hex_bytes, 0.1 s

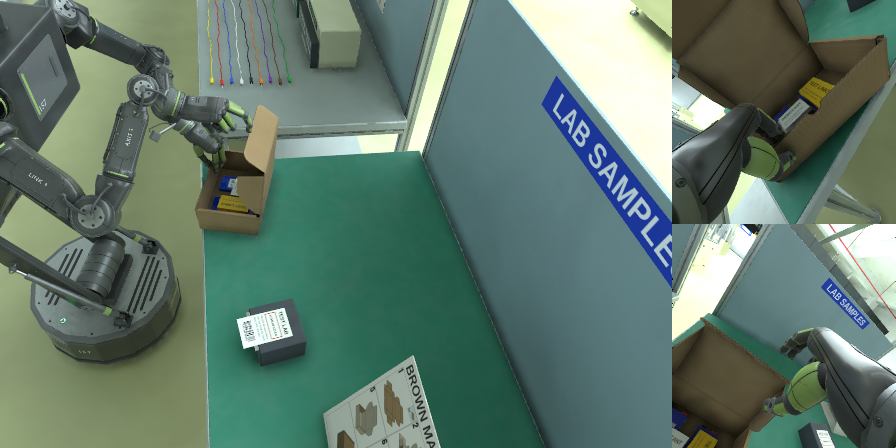R -176 810 944, 49 87 2, 87 -49 4, 73, tips 15 3 125, 24 91 125, 6 90 125, -10 41 66, -21 39 60. L -261 1066 1073, 21 97 -7, -92 22 33, 0, tips 18 -36 123, 23 -49 125, 6 -45 121, -10 -42 56, -22 -41 51. Base. Camera 1117, 7 77 64, 100 -10 0

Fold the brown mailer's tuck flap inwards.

86A8DF8198EE80484120E7FF7E97FB8008008008008108018008008008008008007FB800801800800800FFF800800800800800800800800800800800800800800800800800800
